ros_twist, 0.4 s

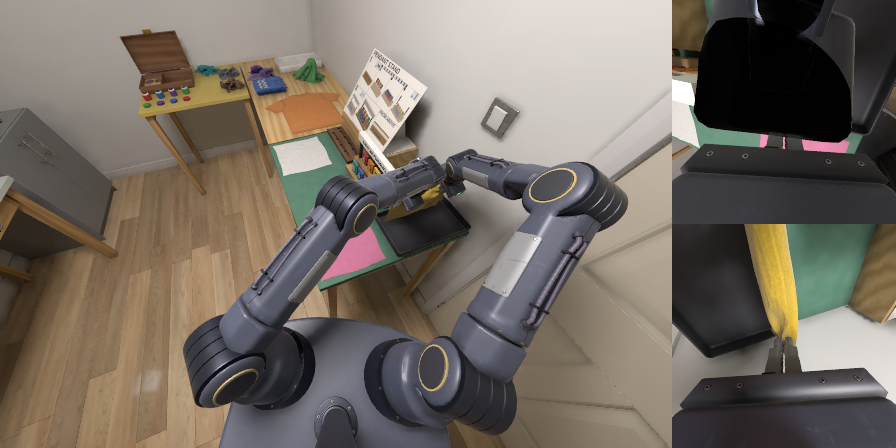R 676 -346 137, 44 -17 -88, 84 42 34, 3. L 586 -166 137, 30 15 -94, -84 -42 -34, 3. Base. Head 5 55. Camera 46 4 758, 57 5 -82, 9 -100 0

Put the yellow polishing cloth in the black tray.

right_twist: {linear: {x: -0.049, y: -0.026, z: -0.063}, angular: {x: 0.00, y: 0.00, z: 0.00}}
right_gripper: {position: 0.005}
left_twist: {linear: {x: -0.049, y: -0.024, z: -0.064}, angular: {x: 0.01, y: -0.02, z: -0.02}}
left_gripper: {position: 0.006}
cmd_vel: {linear: {x: 0.000, y: 0.000}, angular: {z: 0.000}}
head: {pan: 0.00, tilt: 0.00}
